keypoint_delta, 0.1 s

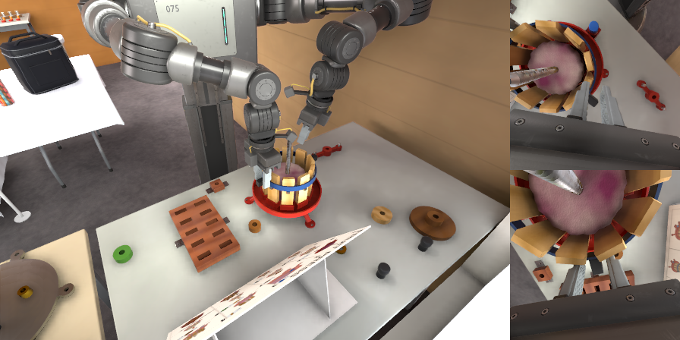R 5 530 568, 0 100 0, 53 0 -85, 32. L 134 464 683, -21 97 13, 51 -1 86, 18. Base. Camera 669, -2 65 76, 100 3 0

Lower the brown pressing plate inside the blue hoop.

R500467500480500532520500467 L533507491498498532482498452 B500500500
